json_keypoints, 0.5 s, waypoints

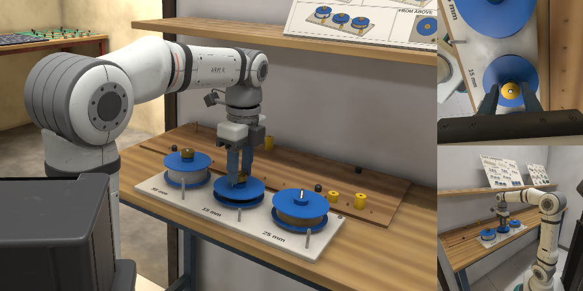R 354 -244 62, 0 0 -100, 74 -67 0, 39. Base. Camera -397 -123 438, 92 -9 -38, -9 -100 3
{"arm": {"points": [354.1, -244.7, 181.7, 332.3, -224.6, 61.7, 375.9, -264.4, 61.7]}, "base": [0.0, 0.0, 0.000]}

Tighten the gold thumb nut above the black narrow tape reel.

{"arm": {"points": [354.6, -244.8, 181.6, 334.8, -245.6, 61.7, 373.8, -243.4, 61.6]}, "base": [0.3, 0.0, 0.000]}
